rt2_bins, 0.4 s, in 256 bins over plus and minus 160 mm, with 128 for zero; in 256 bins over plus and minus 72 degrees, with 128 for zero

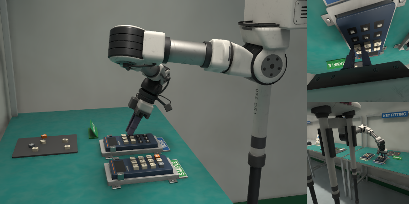R 509 -352 52, 45 -7 -89, 13 99 -1, 20. Base. Camera 844 863 508, -32 -91 -27, -94 33 0

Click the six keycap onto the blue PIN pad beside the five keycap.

0 129 128 132 128 128 128 209 128 128 128
